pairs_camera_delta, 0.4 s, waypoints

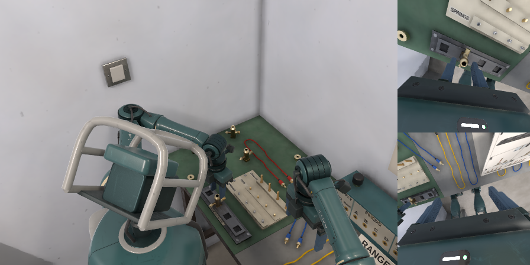R 266 241 975, 8 76 64, 39 56 -73, 110. L 66 201 1333, 8 76 64, 64 46 -62, 36. Base. Camera 1096, -8 -77 -64

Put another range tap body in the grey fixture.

L: position x=+73 y=-114 z=+91 rotation rx=-1.4 ry=-14.6 rz=-12.7
